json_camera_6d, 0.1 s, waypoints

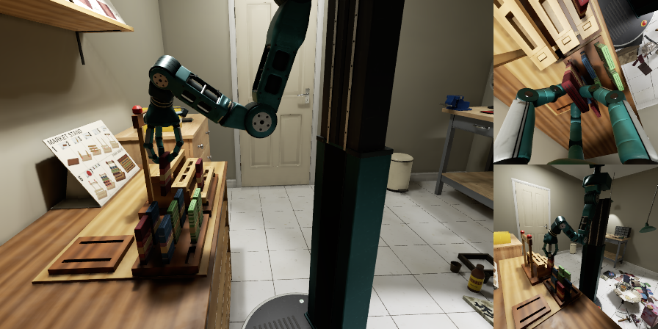R -241 -23 801, -3 96 29, 50 26 -83, 25, tips 0 -23 152, 13 8 151, -21 12 153. Base. Camera 472, -3 -95 -32
{"arm": {"position": [-0.241, -0.023, 0.801], "rotation": [0.866, -0.118, 0.486, 0.499, 0.264, -0.825], "gripper": 0.025, "thumb": [0.000, -0.023, 0.152], "index": [0.013, 0.008, 0.151], "middle": [-0.021, 0.012, 0.153]}, "base": [0.000, 0.000, 0.000]}

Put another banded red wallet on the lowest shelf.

{"arm": {"position": [-0.225, -0.047, 0.807], "rotation": [0.873, -0.090, 0.479, 0.485, 0.264, -0.834], "gripper": 0.011, "thumb": [0.000, -0.019, 0.150], "index": [0.003, 0.001, 0.146], "middle": [-0.015, 0.008, 0.150]}, "base": [0.000, 0.000, 0.000]}
